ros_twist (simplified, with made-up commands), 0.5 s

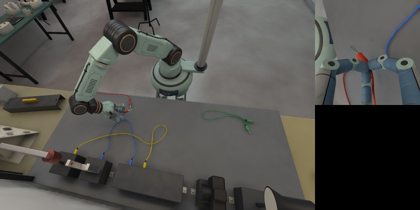R 330 -222 55, -35 50 -80, 45 -66 -61, 1, tips 0 -6 130, 9 4 133, -9 3 133. Base. Camera 683 114 753, -51 -18 -84, -18 98 -9

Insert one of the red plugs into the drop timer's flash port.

twist: {linear: {x: 0.047, y: 0.087, z: 0.040}, angular: {x: -0.34, y: -0.15, z: -0.38}}
gripper: {position: 0.006}
thumb: {thumb_x: 0.000, thumb_y: 0.007, thumb_z: -0.005}
index: {index_x: -0.008, index_y: -0.005, index_z: -0.009}
middle: {middle_x: 0.008, middle_y: -0.005, middle_z: -0.009}
cmd_vel: {linear: {x: 0.000, y: 0.000}, angular: {z: 0.000}}
